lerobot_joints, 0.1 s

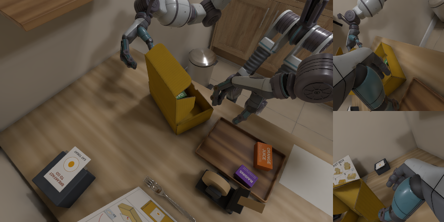R joints 33 22 -3 107 64 -60 32, 710 -138 935, 4 87 -49, 100 -4 0, 62, tips 22 18 154, 30 100 155, 6 100 155. L joints 91 71 -93 127 71 -33 -39, 560 194 897, 43 1 -90, -2 100 1, 69, tips 21 -13 153, 30 -102 155, 6 -103 155. Torso joints 488. Base. Camera 901 369 1381, -28 -48 -84, -86 50 0
{"right_j1.pos": 32.9, "right_j2.pos": 22.0, "right_j3.pos": -2.5, "right_j4.pos": 106.9, "right_j5.pos": 64.4, "right_j6.pos": -60.5, "right_j7.pos": 32.1, "right_grip.pos": 52, "right_thumb_x.pos": 21.9, "right_thumb_y.pos": 17.5, "right_thumb_z.pos": 153.6, "right_index_x.pos": 29.6, "right_index_y.pos": 99.6, "right_index_z.pos": 154.8, "right_middle_x.pos": 6.0, "right_middle_y.pos": 99.7, "right_middle_z.pos": 154.5, "left_j1.pos": 91.2, "left_j2.pos": 71.2, "left_j3.pos": -93.4, "left_j4.pos": 127.3, "left_j5.pos": 70.8, "left_j6.pos": -32.5, "left_j7.pos": -39.4, "left_grip.pos": 58, "left_thumb_x.pos": 21.1, "left_thumb_y.pos": -13.0, "left_thumb_z.pos": 153.4, "left_index_x.pos": 29.6, "left_index_y.pos": -102.3, "left_index_z.pos": 154.9, "left_middle_x.pos": 5.9, "left_middle_y.pos": -102.6, "left_middle_z.pos": 154.6, "t1.pos": 488.1, "forward.pos": 0.0, "left.pos": 0.0, "turn_left.pos": 0.0}

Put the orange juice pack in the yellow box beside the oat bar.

{"right_j1.pos": 32.8, "right_j2.pos": 22.0, "right_j3.pos": -2.6, "right_j4.pos": 106.8, "right_j5.pos": 64.4, "right_j6.pos": -60.4, "right_j7.pos": 32.0, "right_grip.pos": 52, "right_thumb_x.pos": 21.7, "right_thumb_y.pos": 17.2, "right_thumb_z.pos": 153.6, "right_index_x.pos": 30.3, "right_index_y.pos": 100.2, "right_index_z.pos": 154.8, "right_middle_x.pos": 5.9, "right_middle_y.pos": 98.9, "right_middle_z.pos": 154.2, "left_j1.pos": 86.7, "left_j2.pos": 76.1, "left_j3.pos": -92.1, "left_j4.pos": 128.2, "left_j5.pos": 59.3, "left_j6.pos": -31.9, "left_j7.pos": -21.9, "left_grip.pos": 58, "left_thumb_x.pos": 21.3, "left_thumb_y.pos": -13.6, "left_thumb_z.pos": 153.4, "left_index_x.pos": 29.6, "left_index_y.pos": -102.5, "left_index_z.pos": 154.9, "left_middle_x.pos": 6.0, "left_middle_y.pos": -102.8, "left_middle_z.pos": 154.7, "t1.pos": 488.7, "forward.pos": 0.0, "left.pos": -0.1, "turn_left.pos": 0.0}
